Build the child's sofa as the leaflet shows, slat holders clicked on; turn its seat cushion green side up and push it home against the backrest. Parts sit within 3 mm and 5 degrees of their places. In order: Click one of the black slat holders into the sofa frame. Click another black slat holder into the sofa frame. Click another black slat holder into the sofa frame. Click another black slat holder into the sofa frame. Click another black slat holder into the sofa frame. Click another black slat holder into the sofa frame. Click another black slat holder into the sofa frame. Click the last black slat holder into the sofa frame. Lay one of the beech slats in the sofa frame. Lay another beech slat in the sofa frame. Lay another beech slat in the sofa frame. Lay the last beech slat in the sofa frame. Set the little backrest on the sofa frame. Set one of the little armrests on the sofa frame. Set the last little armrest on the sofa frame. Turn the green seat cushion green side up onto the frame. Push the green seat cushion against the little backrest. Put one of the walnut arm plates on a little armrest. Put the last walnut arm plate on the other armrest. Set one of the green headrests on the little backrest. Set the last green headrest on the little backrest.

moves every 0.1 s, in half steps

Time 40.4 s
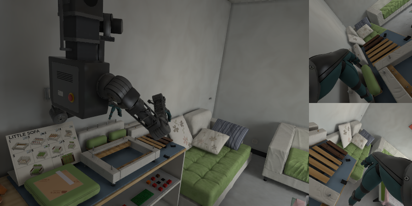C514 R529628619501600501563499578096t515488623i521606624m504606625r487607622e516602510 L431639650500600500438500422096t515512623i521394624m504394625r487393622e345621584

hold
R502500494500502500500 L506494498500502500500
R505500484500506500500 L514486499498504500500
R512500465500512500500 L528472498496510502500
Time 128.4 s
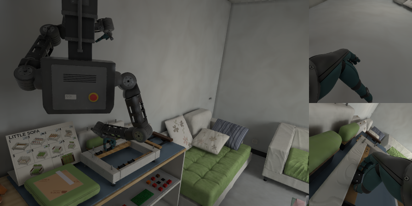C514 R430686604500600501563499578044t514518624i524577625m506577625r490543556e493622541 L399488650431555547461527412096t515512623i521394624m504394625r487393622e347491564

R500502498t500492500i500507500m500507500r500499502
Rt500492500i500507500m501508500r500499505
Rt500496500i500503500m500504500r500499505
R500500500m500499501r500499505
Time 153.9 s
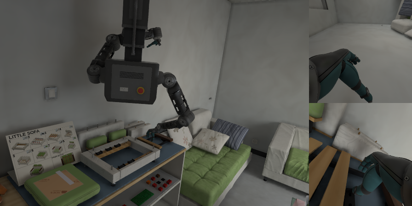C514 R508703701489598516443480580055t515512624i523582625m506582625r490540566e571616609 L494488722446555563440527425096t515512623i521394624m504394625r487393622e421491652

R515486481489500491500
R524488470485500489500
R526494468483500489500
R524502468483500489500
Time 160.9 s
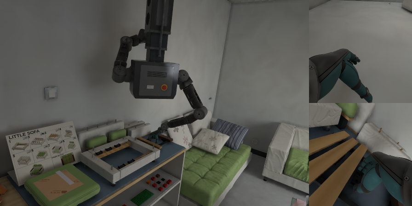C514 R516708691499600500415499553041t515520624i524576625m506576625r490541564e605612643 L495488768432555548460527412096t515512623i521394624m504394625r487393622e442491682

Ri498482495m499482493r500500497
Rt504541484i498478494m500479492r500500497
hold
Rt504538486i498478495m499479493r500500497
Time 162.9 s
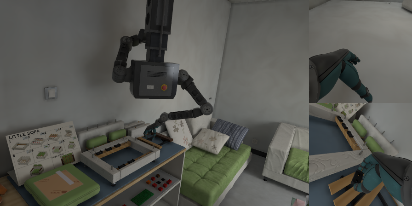C514 R506680652499600501400499502040t515520624i523575625m506575625r490543556e616603645 L495488768432555548460527412096t515512623i521394624m504394625r487393622e442491682

R471472396498460500500
R471480396498460500500
R473486398500458500500
R473492396500458500500
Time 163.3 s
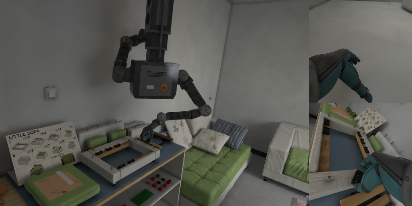C514 R501676631500600501403500474040t515520624i523575625m506575625r490543556e612606643 L495488768432555548460527412096t515512623i521394624m504394625r487393622e442491682

R473494396498460502500
R471496398498460502500
R473496396498460500500
R473494396500460500500
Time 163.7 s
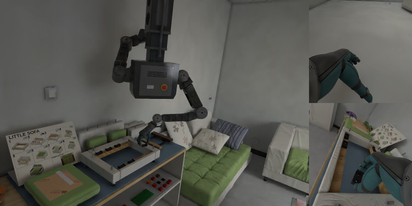C514 R495675610500600500414500448040t515520624i523575625m506575625r490543556e603612640 L495488768432555548460527412096t515512623i521394624m504394625r487393622e442491682

R473494396500460500500
R473496398498460500500
R474500408498462500500
R479502422500468500500
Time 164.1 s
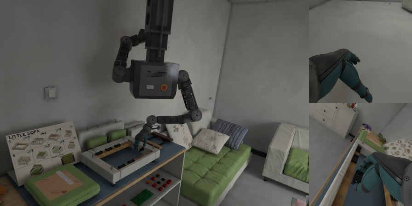C514 R490675590500600500431500427040t515520624i523575625m506575625r490543556e591617636 L495488768432555548460527412096t515512623i521394624m504394625r487393622e442491682

R486504441500478500500
R490506463498486500500
R495506484
R498504494
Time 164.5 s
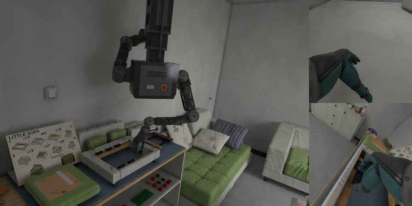C514 R489676583500600500438500422040t515520624i523575625m506575625r490543556e585619634 L495488768432555548460527412096t515512623i521394624m504394625r487393622e442491682

hold
hold
hold
R502506502
R504512504500498500500
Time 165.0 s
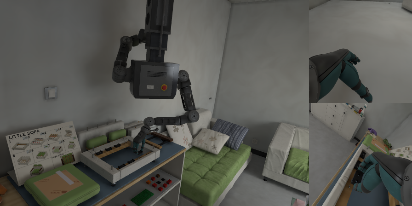C514 R489676583500600499438500422040t515520624i523575625m506575625r490543556e585619633 L495488768432555548460527412096t515512623i521394624m504394625r487393622e442491682

R508522507
R508528507
R508530505500500498500
R504528502
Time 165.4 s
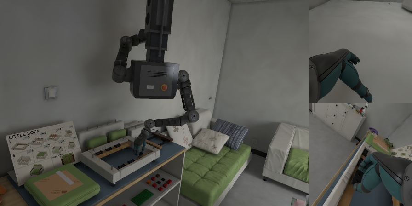C514 R490681584500600500438500421040t515520624i523575625m506575625r490543556e585620635 L495488768432555548460527412096t515512623i521394624m504394625r487393622e442491682

R502524502
R500522500t503531491
R500520500
R500522500
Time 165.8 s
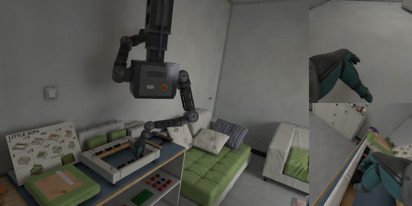C514 R490685584500600499438500421040t515520624i523575625m506575625r490543556e584620636 L495488768432555548460527412096t515512623i521394624m504394625r487393622e442491682

R502524500t503531491i499485497m499486496
R502522500
hold
hold
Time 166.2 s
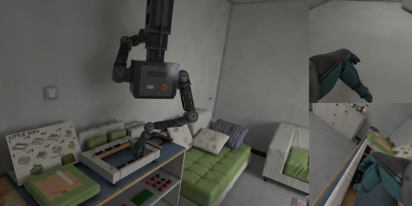C514 R490687584501600499438500421040t516519624i523574625m506574624r490543556e584620636 L495488768432555548460527412096t515512623i521394624m504394625r487393622e442491682

R502508502t502524494i499489498m500490498
R502502502t501508499i500496500m500497500
Rt500499500i500501500m500501500
Rt500497500i500503500m500503500
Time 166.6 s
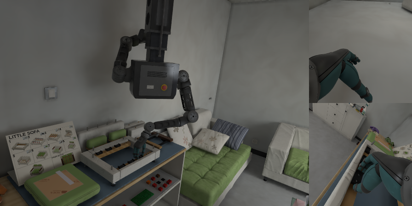C514 R490687584501600500438500421043t516518625i524576625m506576625r490543556e584620636 L495488768432555548460527412096t515512623i521394624m504394625r487393622e442491682

Rt500495500i500505500m500504500
R500502502t500492500i500508500m500508500r500498504
Rt499494500m500507500r500497506
Rt499497500i500502500m500503500r500498508
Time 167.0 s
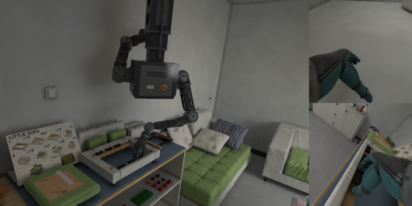C514 R490687584501600500438500421058t515511625i524584625m506583625r490540560e584620636 L495488768432555548460527412096t515512623i521394624m504394625r487393622e442491682

Ri500499500
R500494500t500501500i500498500r500500504
R500484500r500500503
R504474506
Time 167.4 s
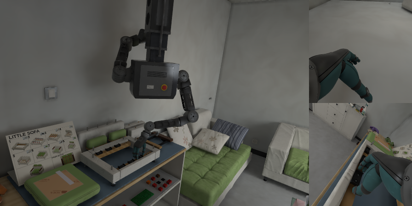C514 R490685584501600500438500421056t515511625i524582625m506583625r490540565e584620636 L495488768432555548460527412096t515512623i521394624m504394625r487393622e442491682

R509468519
R515468541t500497500i500503500m500503501e525494514
R522472562
R527480582
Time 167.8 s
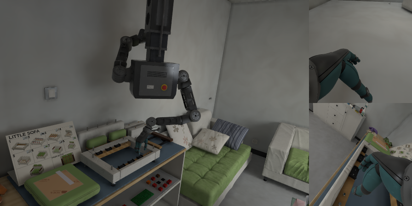C514 R494679593501600500438500421061t515509625i524584625m506585626r490540566e589619639 L495488768432555548460527412096t515512623i521394624m504394625r487393622e442491682

R534492596m500501500
R537500607
R539502609
R537502609
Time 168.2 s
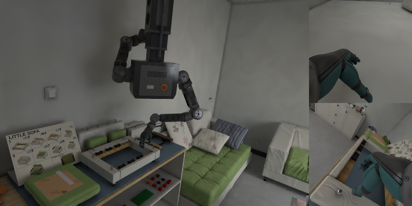C514 R501678615500600500438500421062t515509625i524585625m506586626r490540566e598617653 L495488768432555548460527412096t515512623i521394624m504394625r487393622e442491682

R537502609
R537502609
R537504609
R537506609500502500500
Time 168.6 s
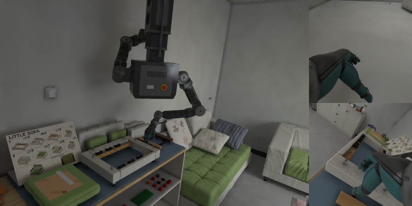C514 R508678637501600500438500421062t515509625i524585625m506586626r490540566e606612667 L495488768432555548460527412096t515512623i521394624m504394625r487393622e442491682

R537508609
R539512609
R537516609
R537518607
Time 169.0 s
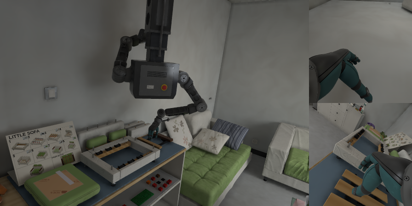C514 R515681658500600500438500422062t515509625i524585625m506586626r490540566e612605679 L495488768432555548460527412096t515512623i521394624m504394625r487393622e442491682

R537518607
R537520607
R537520609
R537520607
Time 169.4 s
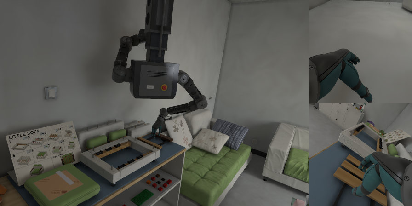C514 R523684680500600500438500422062t515509625i524585625m506586626r490540566e614599686 L495488768432555548460527412096t515512623i521394624m504394625r487393622e442491682

R537518607
R537518607500500502500
R537520607
R537522605502502500500
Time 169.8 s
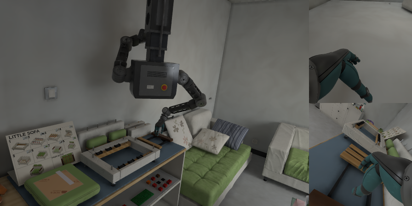C514 R530688702500600499438499422062t515509625i524585625m506586626r490540566e614597692 L495488768432555548460527412096t515512623i521394624m504394625r487393622e442491682

R535522603
R532522590
R525522576
R517522551500500500500
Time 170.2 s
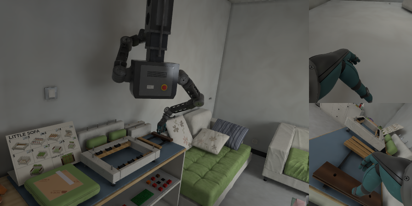C514 R536692719500600500437500422062t515509625i524585625m506586626r490540566e610598696 L495488768432555548460527412096t515512623i521394624m504394625r487393622e442491682

R510518531
R505512514
hold
hold
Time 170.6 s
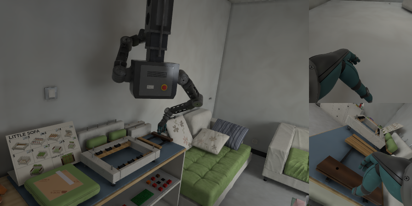C514 R537694722500600500437500422062t515509625i524585625m506586626r490540566e608599697 L495488768432555548460527412096t515512623i521394624m504394625r487393622e442491682

R500500500
hold
R502502500
R504510500
R508522499
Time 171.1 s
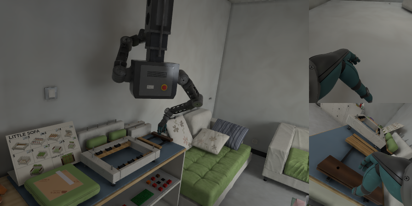C514 R538696722500600500437500422062t515509625i524585625m506586626r490540566e608599696 L495488768432555548460527412096t515512623i521394624m504394625r487393622e442491682

R506536498
R504544500
R500538500
R500528500
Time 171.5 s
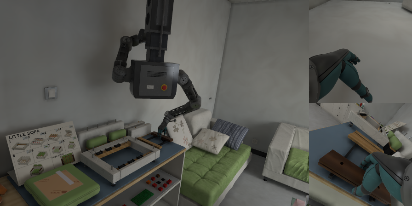C514 R538703722500600500437500422062t515509625i524585625m506586626r490540566e604603696 L495488768432555548460527412096t515512623i521394624m504394625r487393622e442491682

hold
R500506500
R500500500
Rt500512500i500488500m500488500
Rt500510500i500495500m500495499r500500499
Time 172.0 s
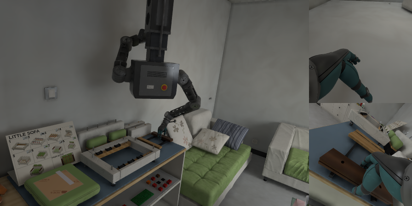C514 R538705722500600500437500422058t515510625i524583626m506584626r490540566e603604696 L495488768432555548460527412096t515512623i521394624m504394625r487393622e442491682

Rt500503500m500496500r501500500
Rt500501499i500498499m500498499
Rt501518497i499489499m500489498r500500498
Rt503534491i498481497m500482495r500500497
Rt504541486i498478495m500479493
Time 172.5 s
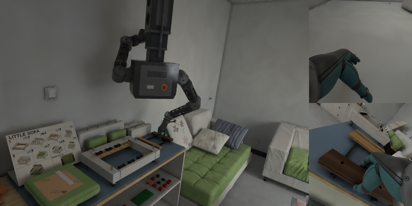C514 R538705722500600500437500422045t515517624i523577625m506577625r490540564e603604696 L495488768432555548460527412096t515512623i521394624m504394625r487393622e442491682

Rr500500497
Rt504538487m499480494r500500497
Rt503535490i498481496m499481495
Rt502530492i499483497m499484496r500500497
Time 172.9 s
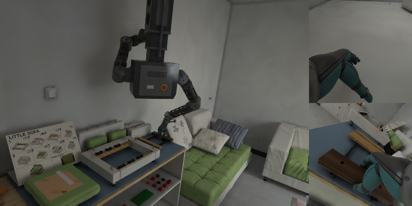C514 R538705722500600500437500422044t515518624i524576625m506577625r490540561e603604696 L495488768432555548460527412096t515512623i521394624m504394625r487393622e442491682

Rt502525494i499486498m499487497
Rt501520496i499489498m499489497r500501497
Rt501513498i499492499m500492498
R500498500t501512498i499493499m500493498
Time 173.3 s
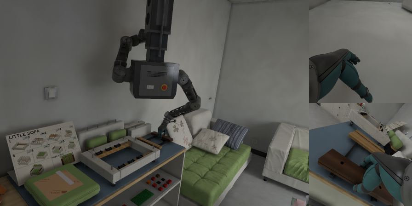C514 R538705722500600500437500422045t515517624i524577625m506577625r490541557e603604696 L495488768432555548460527412096t515512623i521394624m504394625r487393622e442491682

R498496498t501513498r499501499
R493494489t501519497i499490499m500491498
R485492481t501525495i499488498m500488497r500501499
R476494470t502527494i499487498m499487497r500501499
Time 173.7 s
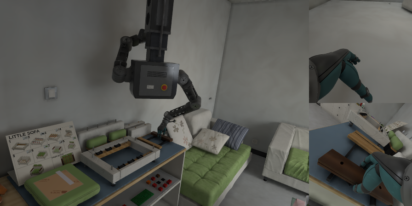C514 R536703719500600500437500422045t515517625i524576626m507576625r490542556e604604695 L495488768432555548460527412096t515512623i521394624m504394625r487393622e442491682

R470494464t502526494r500501499
R465496458t502524495m499488497
R463496455
R463498455
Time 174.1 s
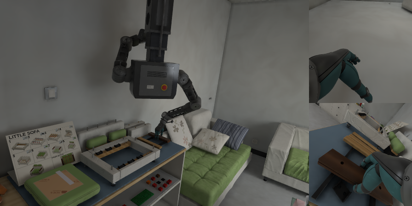C514 R529703711500600500437500422045t515517625i523576626m506576626r490543556e604605693 L495488768432555548460527412096t515512623i521394624m504394625r487393622e442491682

R463500455t502522495i499489498m500489497
R467502458
R468502462t501521496
R476502470
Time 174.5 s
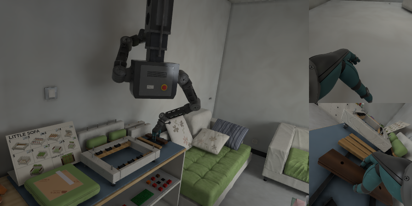C514 R523703703500600500437500422045t515517624i523576626m506576626r490543556e602607691 L495488768432555548460527412096t515512623i521394624m504394625r487393622e442491682

R483504479
R493506489
R496506496
hold
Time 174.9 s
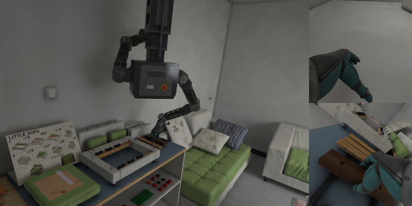C514 R521705701500600500437500422045t515516625i523576626m506576625r490543556e601608691 L495488768432555548460527412096t515512623i521394624m504394625r487393622e442491682

hold
R500502500t501517497i500492499m500492498
R500500500t500506500i500497500m500497500
Rt500499500i500501500m500501500
Rt500497500i500503500m500503500
Rt500495500i500505500m500505500
Rt500492500i500509500m500509500r500498504
Rt500494500i500506500m500506500r500499505
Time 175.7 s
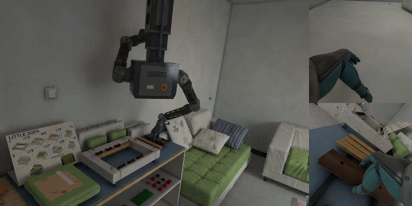C514 R521705701500600500437500422056t515511625i524582626m506582626r490543556e601608690 L495488768432555548460527412096t515512623i521394624m504394625r487393622e442491682

Rt500498500r500500506
Rr500499506
hold
Rr500498504
